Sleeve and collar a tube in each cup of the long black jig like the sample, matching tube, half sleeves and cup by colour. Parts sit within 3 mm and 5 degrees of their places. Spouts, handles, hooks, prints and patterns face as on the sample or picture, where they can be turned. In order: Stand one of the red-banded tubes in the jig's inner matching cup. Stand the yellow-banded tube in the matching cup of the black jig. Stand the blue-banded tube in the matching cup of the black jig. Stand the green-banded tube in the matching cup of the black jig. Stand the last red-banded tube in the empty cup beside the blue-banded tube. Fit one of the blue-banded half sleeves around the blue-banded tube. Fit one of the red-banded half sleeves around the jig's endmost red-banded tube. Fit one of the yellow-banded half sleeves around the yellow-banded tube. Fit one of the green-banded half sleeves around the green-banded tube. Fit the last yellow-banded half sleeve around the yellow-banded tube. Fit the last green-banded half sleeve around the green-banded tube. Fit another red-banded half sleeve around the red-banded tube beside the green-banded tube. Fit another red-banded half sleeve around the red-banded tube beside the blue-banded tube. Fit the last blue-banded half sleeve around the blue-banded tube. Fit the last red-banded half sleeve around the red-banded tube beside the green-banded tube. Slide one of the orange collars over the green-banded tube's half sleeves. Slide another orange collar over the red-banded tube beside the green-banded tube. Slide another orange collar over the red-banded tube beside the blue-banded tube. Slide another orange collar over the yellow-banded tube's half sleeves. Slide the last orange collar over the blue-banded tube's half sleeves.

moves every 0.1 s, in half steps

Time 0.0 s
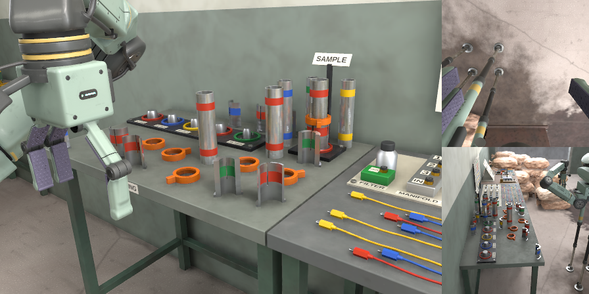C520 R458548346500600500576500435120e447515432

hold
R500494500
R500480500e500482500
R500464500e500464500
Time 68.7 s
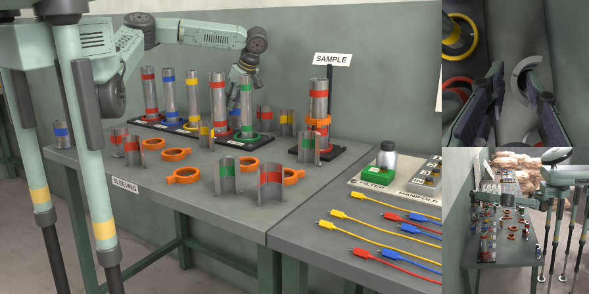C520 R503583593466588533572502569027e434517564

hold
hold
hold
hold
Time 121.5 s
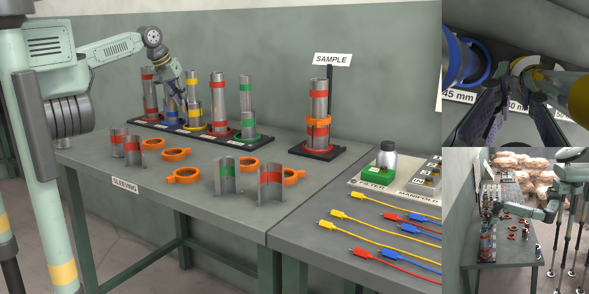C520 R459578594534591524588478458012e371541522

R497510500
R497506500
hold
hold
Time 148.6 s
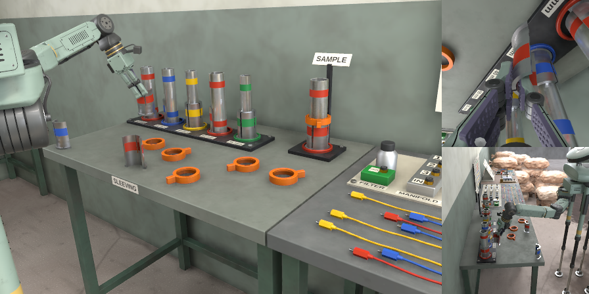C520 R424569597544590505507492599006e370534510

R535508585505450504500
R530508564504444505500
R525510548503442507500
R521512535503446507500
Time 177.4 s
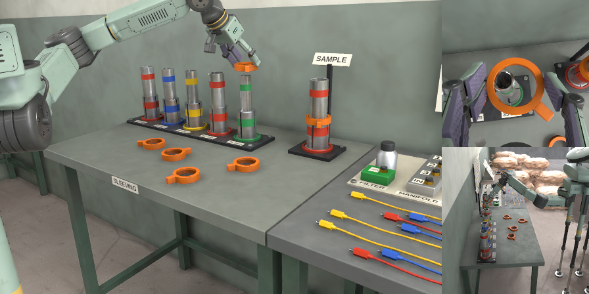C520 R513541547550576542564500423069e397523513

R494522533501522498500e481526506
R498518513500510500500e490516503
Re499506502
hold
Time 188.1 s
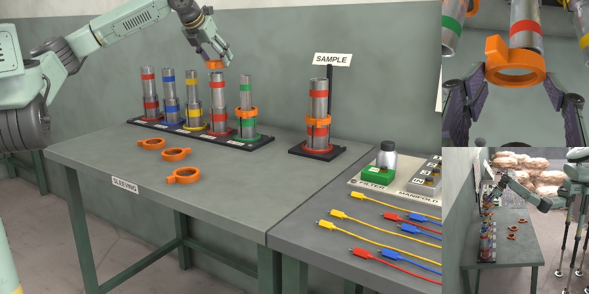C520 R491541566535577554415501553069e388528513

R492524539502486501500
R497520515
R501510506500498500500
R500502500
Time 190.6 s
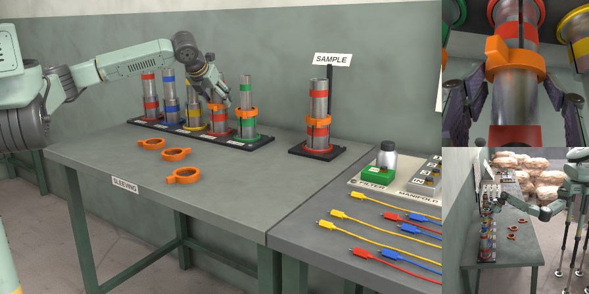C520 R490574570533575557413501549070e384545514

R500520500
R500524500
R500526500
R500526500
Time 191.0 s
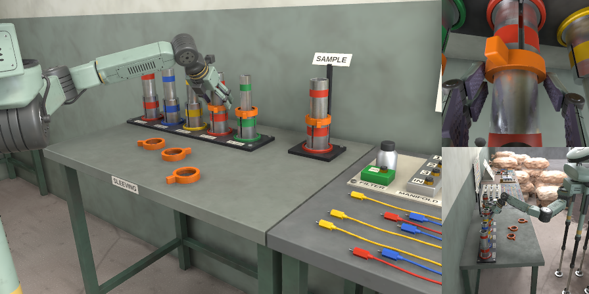C520 R490576570533575557413501549070e384546514

R500524500
hold
hold
R500512500
R500506500
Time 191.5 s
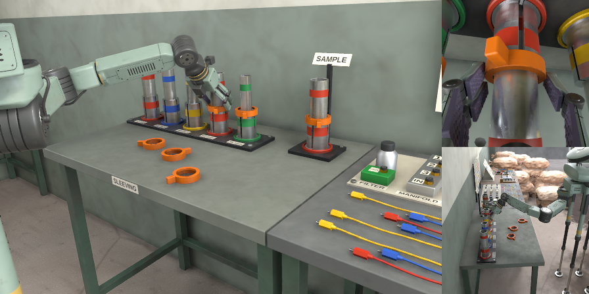C520 R490576569533575557413501549069e384547514

R500504503
R500502503499500502513
hold
R500502500
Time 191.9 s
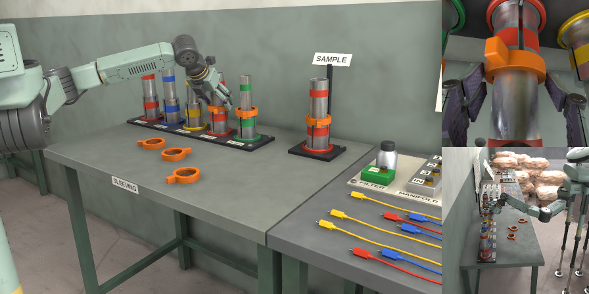C520 R490577570532576557413501549076e384546514

hold
R498498496
R492488487
R483476473
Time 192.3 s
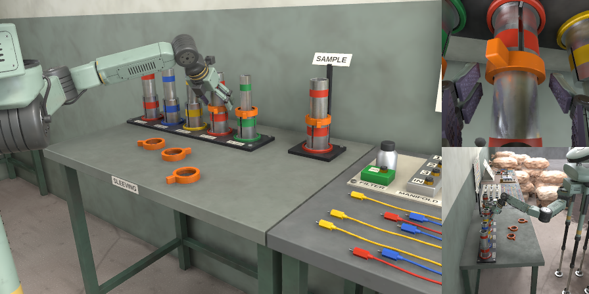C520 R490576568532576557413500549083e383546514

R474466454498500503500
R466462441494502508505
R461476438485506521500
R458496438475510534500
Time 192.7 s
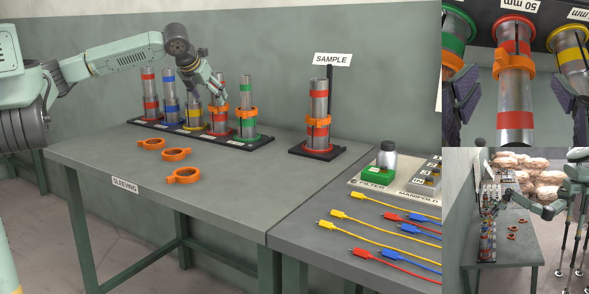C520 R483569557528580553414497551088e378540513

R461512445468512541500
R463518449466512544500
R463522451463512545500
R463524451460514545500e544456500
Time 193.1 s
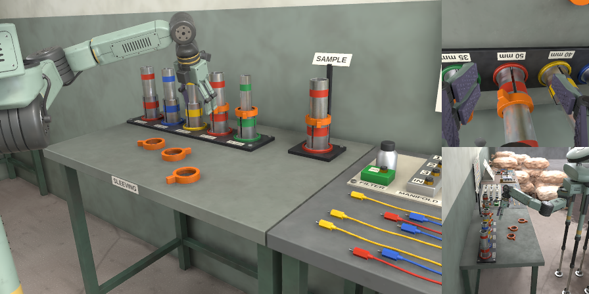C520 R475573546505595531422485560088e384533513

R465526453460516542500e545432493
R467524457461516541500e547432490
R466524458458514538500e551462495
R466526458456514537500e554480497
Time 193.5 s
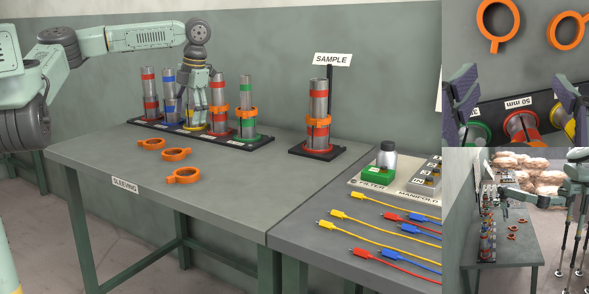C520 R468578537478597503434483573088e394522512

R466528455456514537500e554486497
R469528458457512536500e558486495
R471530462458512531500e558490495
R473532466460510528500e552500496
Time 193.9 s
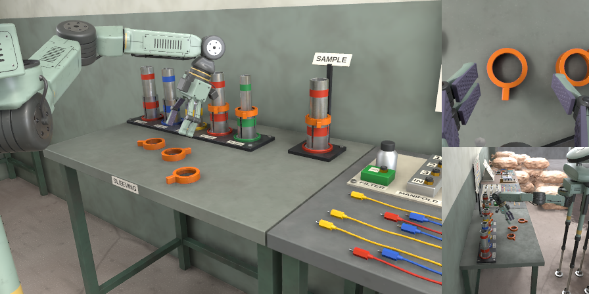C520 R461584528453585477446493584088e405519511

R479532475470506521500e537512500
R487528483483504513500e524510500
R495518494494502505500e512506501
Re503500500
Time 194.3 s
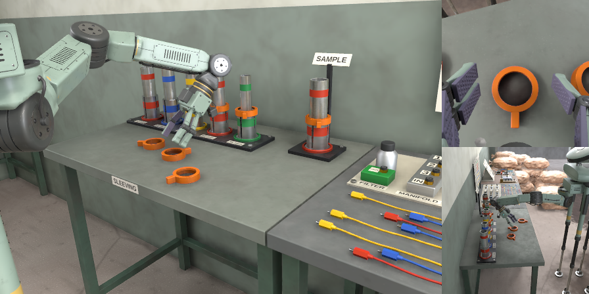C520 R457590524443576467449500586088e411521511

hold
hold
R498514499
R498528499498500499500
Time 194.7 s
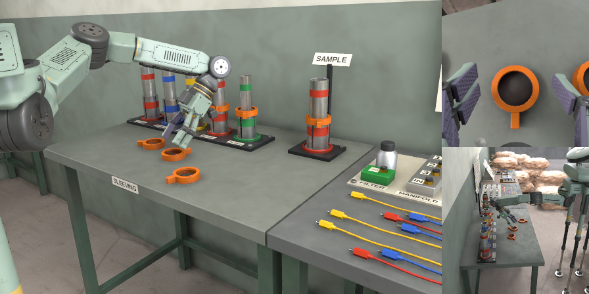C520 R457592524444576467449500586088e411521511

R500536500
R500536500
R500528500
R500518500
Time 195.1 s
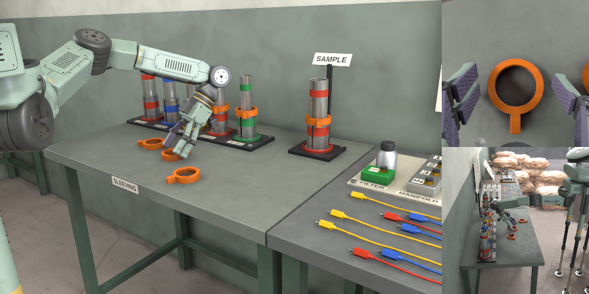C520 R457598524444576466449500586088e412525512

hold
R500502500
R500500500500500500467
hold
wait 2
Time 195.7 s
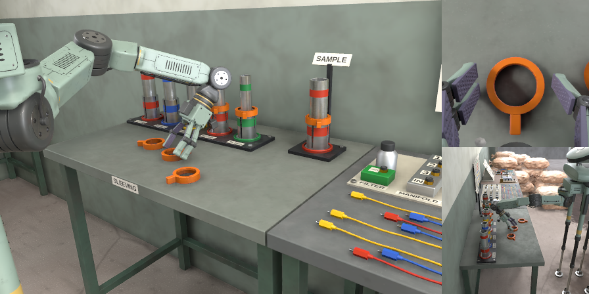C520 R457599524444576466449500586088e412526512

hold
hold
hold
hold
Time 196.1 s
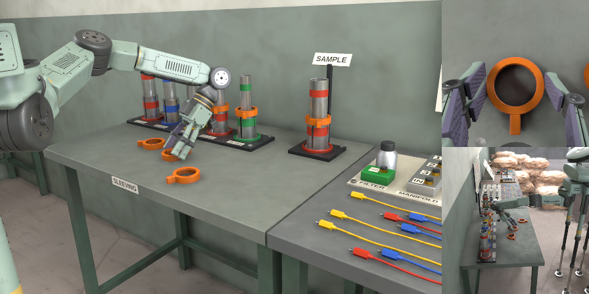C520 R457599524444576466449500586070e412526512

hold
hold
hold
hold
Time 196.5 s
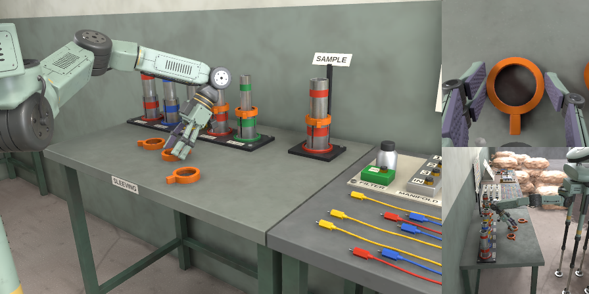C520 R457599524444576466449500586070e412526512

R498482503500504500500
R495464511501508498500
R486442529501520498500
R476430547501534498500
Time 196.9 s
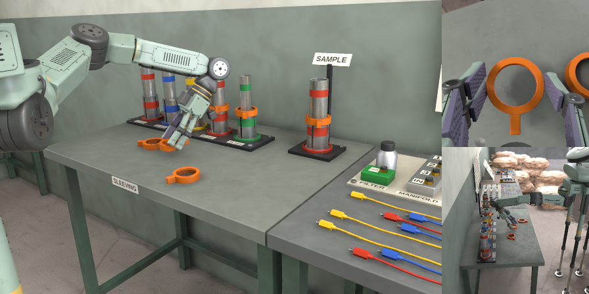C520 R455590528442576473458500591070e411522511

R470428562501544498500
R465430573503552500500
R464438577503556500500
R465442579503556500500
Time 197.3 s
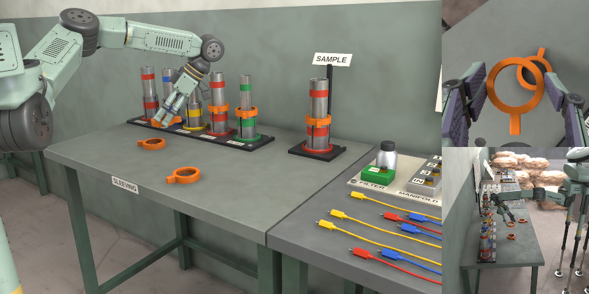C520 R448576544437577497494500600070e407513509

R465444583503556500500
R464444585503558502500
R465446583503558502500
R468446583502558501500e450472484
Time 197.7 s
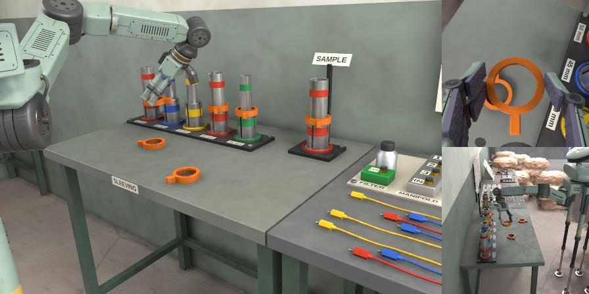C520 R441564561440577524535498594070e399505505

R468448585502556501500e440490491
R467448587502556501500e431510500
R467452587502556501500e426526503
R468452588502558501500e426532503
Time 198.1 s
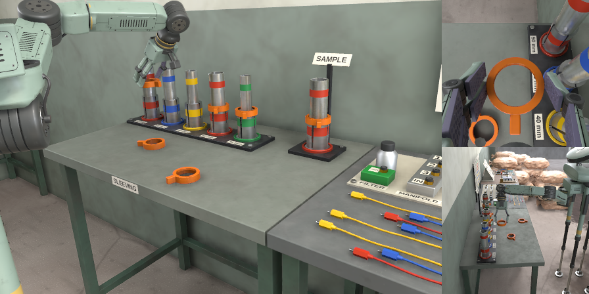C520 R434554580455576546570498571070e386506505

R471456588503558502500e434534502
R473458589503558502500e440540504
R473462592502558501500e452536502
R474466597500560503500
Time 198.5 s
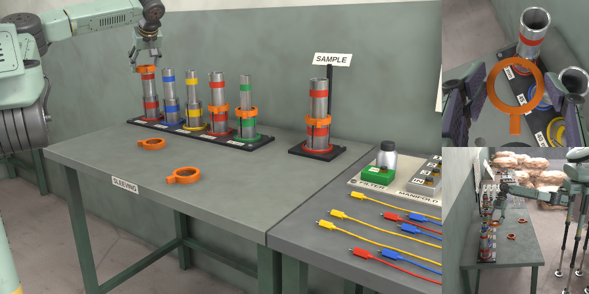C520 R428544599476575561593499537070e374513505

R480474596502558501500
R485480595500558500500
R488490592500556500500
R492500583500550500500
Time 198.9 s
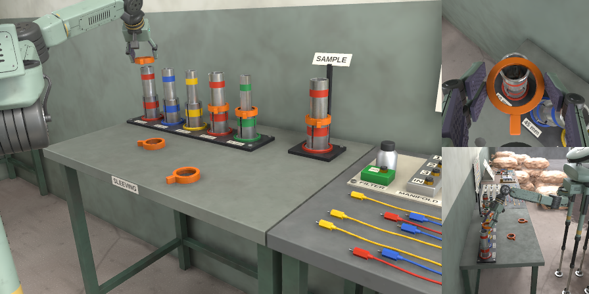C520 R425541618502576565600501497070e373518507

R498514558501534498500
R501522536501522498500
R503518517
hold
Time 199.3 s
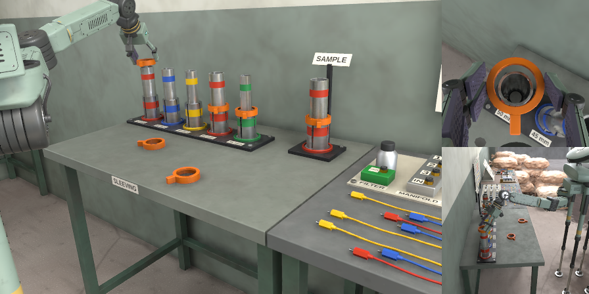C520 R425544625511575565599500483070e376523509

R501502498500500500500
hold
hold
R500504500
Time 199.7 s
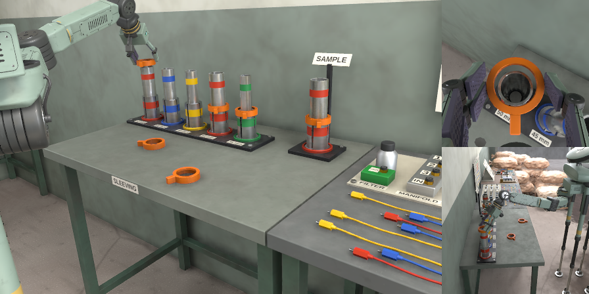C520 R424544625511575565599500483070e376523509

R500510500498498499500
R500518500
R501524498
R500526500
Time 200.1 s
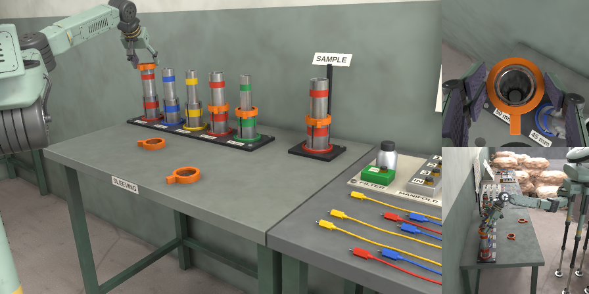C520 R425548625511576565599500484070e375524509

R500528500
R500536500
R500548500
R500558500
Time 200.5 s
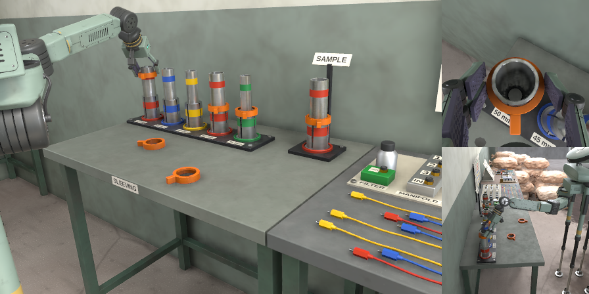C520 R425557625511576565599500484070e373528510

R500564500
R500566500
R500562500
R500548500
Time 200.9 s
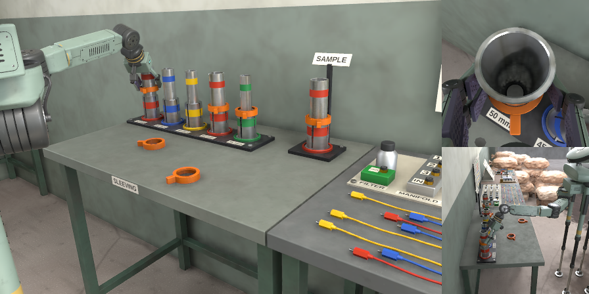C520 R425570625511576564599500484070e370534510

R500534500
R498522499
R498516499
R500510500
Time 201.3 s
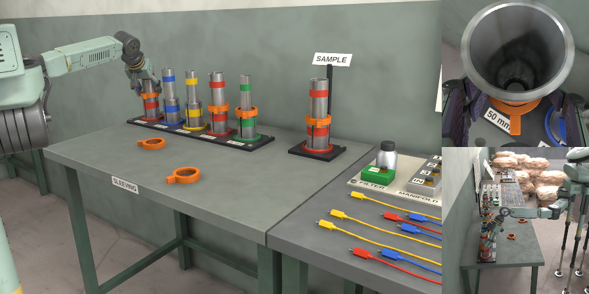C520 R424574625511575565599500484070e369537510

R501512498499500502500
R503514500
R502516501
R500518500
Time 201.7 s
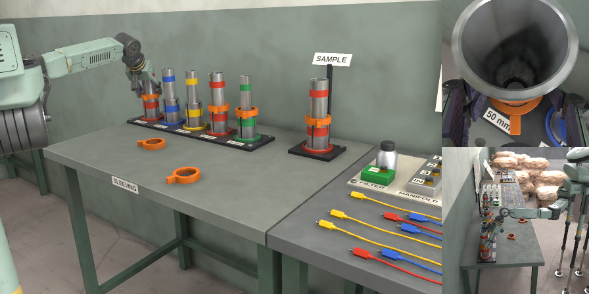C520 R425575625510575565599500484070e369537510

R500522500
R500520500
R500520500
hold
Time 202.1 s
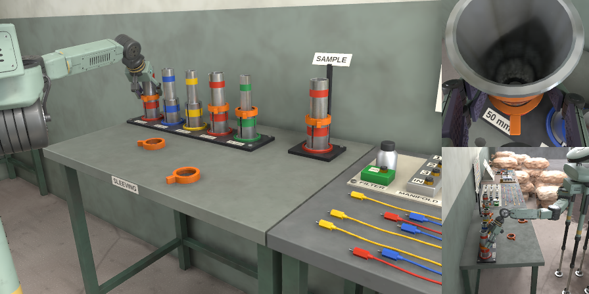C520 R425576625511575565599500484070e369538510

hold
R500512500
R500506500
R500504500
R500504500497500500512
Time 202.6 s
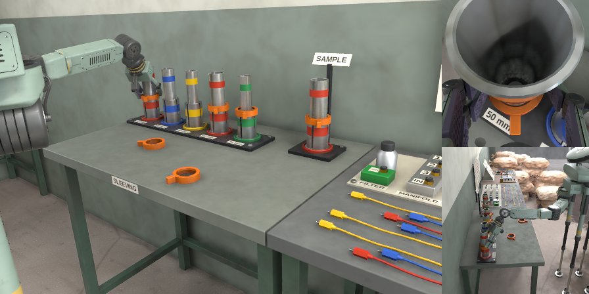C520 R425576625510575565599500484070e369538510

hold
hold
hold
R501496498
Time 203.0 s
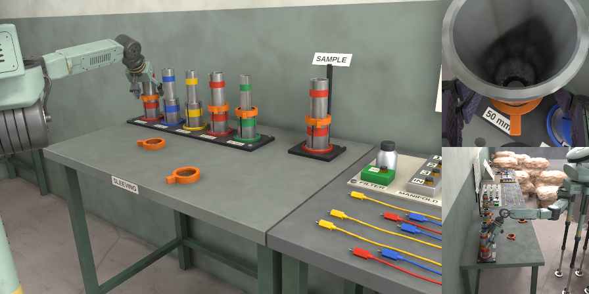C520 R425577625510576564599500484082e369538510

R499488484
R495476466e466492485
R488464445498498496500
R485462428491494491505
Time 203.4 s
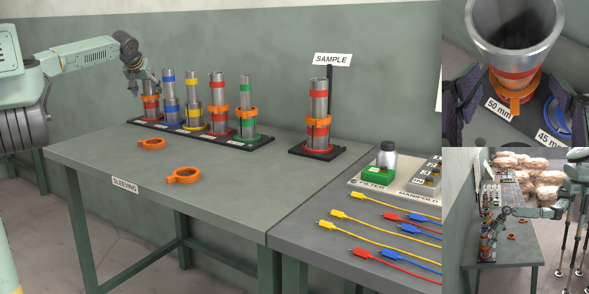C520 R424572618511576564599499484082e363536507

R489476416477486481500
R494498412463480469500
R506514413454476464500
R514520412450472464500
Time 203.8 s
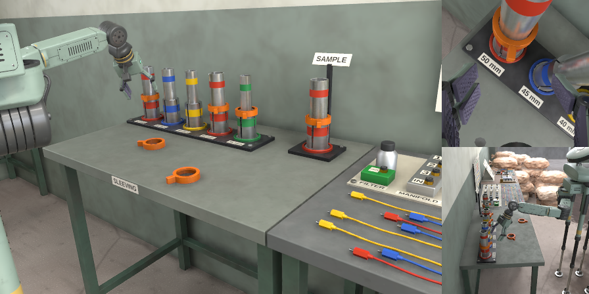C520 R422570600519586548598479500087e354535503

R522522415449470465500
R525526414445468467500
R525526417444468472500
R525528417443468473500
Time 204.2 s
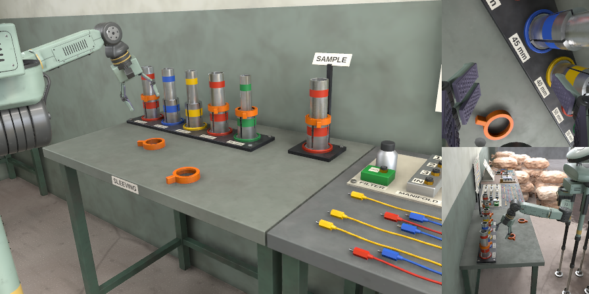C520 R427575583531593520587463532087e352539502

R526526420440468477500
R527528418439468478500
R527530421440470484500
R526532420439470486500
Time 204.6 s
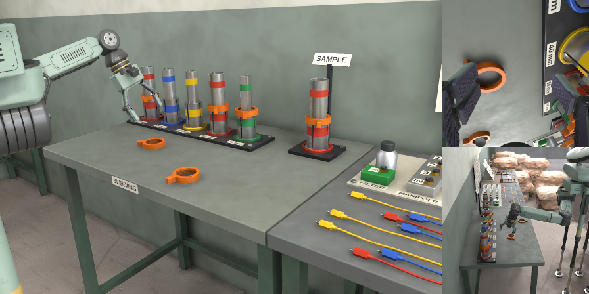C520 R432581566544589491571472565087e351546502

R525532424441474489500
R522534432446478493500
R518534451459484495500
R511530471475490497500
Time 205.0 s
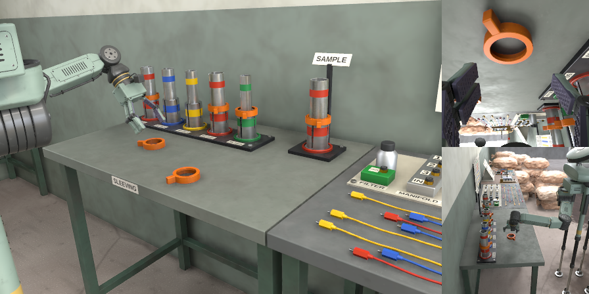C520 R437588552552579468557496582087e351554501

R505518486487496498500
hold
hold
hold
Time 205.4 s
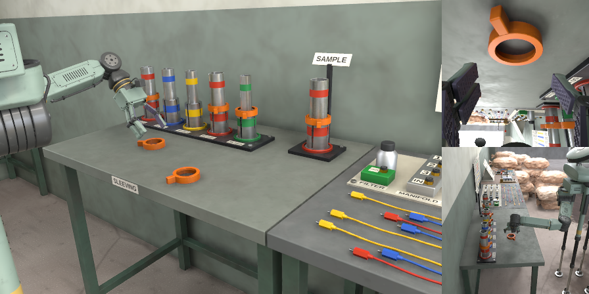C520 R438590551554576464556500583087e351557501

R500514500
R500528500502500501500
R500538500
R500534500
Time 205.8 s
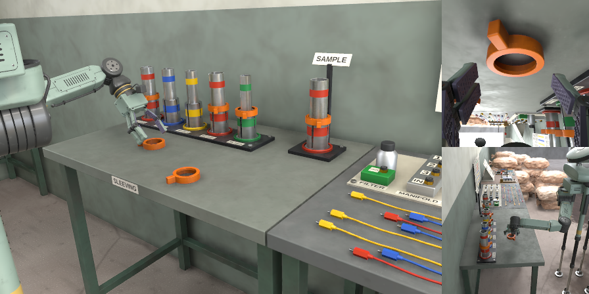C520 R438596550553577464556500583087e351559501

R500528500
R500518500
R500508500
R500502500
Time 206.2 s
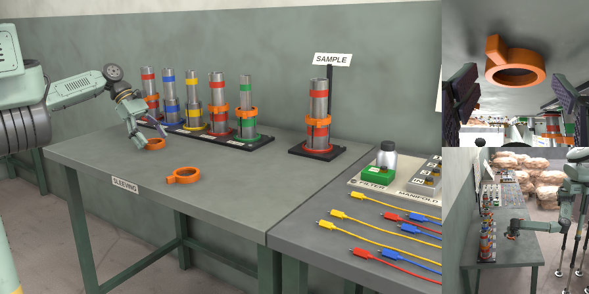C520 R438599551553577464556500583087e351561500

R500500500500500500467
hold
hold
hold
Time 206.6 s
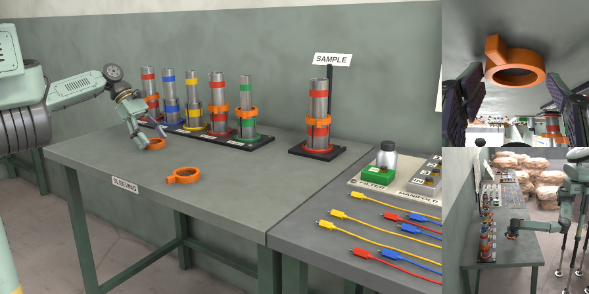C520 R438599551553577464556500583071e351561500

hold
hold
hold
hold
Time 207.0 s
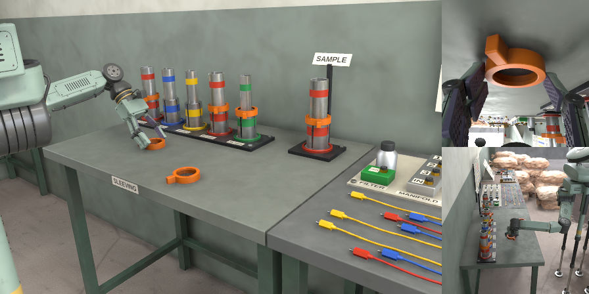C520 R438599551553577464556500583069e351561500

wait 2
R502484501500498500500
R503464502500494500500
R510434510500484500500
R516416519500474500500
